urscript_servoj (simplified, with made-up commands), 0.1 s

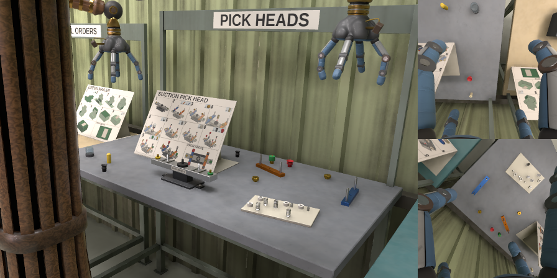R joints 72 89 -84 93 90 -95 -74, 665 -543 397, 0 1 -100, -8 100 1, 150, tips 0 -88 179, 143 0 160, 0 81 179, -143 0 160. L joints 79 96 -100 115 91 -78 -7, 565 469 318, 0 0 -100, -73 68 0, 195, tips 0 110 179, 110 0 179, 0 -109 179, -110 0 179. Torso joints 527. Base. Camera -524 -940 507, 76 60 -26, 63 -78 3
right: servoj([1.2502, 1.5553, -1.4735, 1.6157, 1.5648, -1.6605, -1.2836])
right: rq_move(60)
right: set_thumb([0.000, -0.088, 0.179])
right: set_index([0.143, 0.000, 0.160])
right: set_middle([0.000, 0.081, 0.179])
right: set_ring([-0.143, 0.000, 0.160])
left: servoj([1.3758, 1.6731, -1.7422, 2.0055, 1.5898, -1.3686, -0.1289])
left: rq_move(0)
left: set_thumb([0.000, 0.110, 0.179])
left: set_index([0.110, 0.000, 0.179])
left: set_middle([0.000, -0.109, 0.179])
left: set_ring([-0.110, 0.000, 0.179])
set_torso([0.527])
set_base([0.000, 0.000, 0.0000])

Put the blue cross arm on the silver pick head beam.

right: servoj([1.2806, 1.4969, -1.5159, 1.6019, 1.4966, -1.6216, -1.3387])
right: rq_move(81)
right: set_thumb([0.000, -0.080, 0.179])
right: set_index([0.146, 0.000, 0.158])
right: set_middle([0.000, 0.070, 0.179])
right: set_ring([-0.146, 0.000, 0.158])
left: servoj([1.3738, 1.6691, -1.7480, 2.0031, 1.5835, -1.3659, -0.1287])
left: set_middle([0.000, -0.110, 0.179])
set_torso([0.531])
set_base([0.000, 0.000, -0.0003])
